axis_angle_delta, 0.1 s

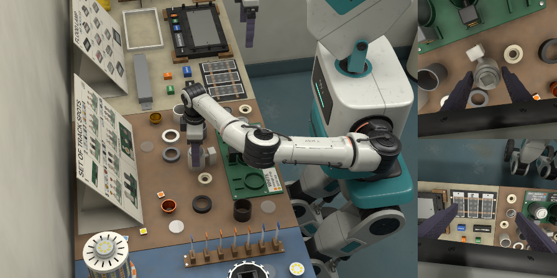R 310 -370 268, 0 0 -100, 0 100 0, 128. L 508 -23 55, 0 0 -100, 10 100 0, 63. Base. Camera 571 1162 1422, -6 -67 -74, -100 9 0

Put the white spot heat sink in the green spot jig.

right position: 0.0 0.0 0.0
left position: 0.0 0.0 0.0; gripper: 4.5
